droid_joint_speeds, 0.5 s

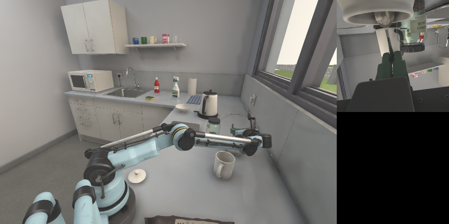R joints 12 76 106 70 81 88, 644 69 1007, 34 87 -34, -94 33 -9, 7. Camera 40 -356 1384, 40 83 -38, 90 -44 0

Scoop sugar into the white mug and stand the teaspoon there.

[0.03, 0.07, 0.04, -0.02, 0.07, -0.08, 1.00]
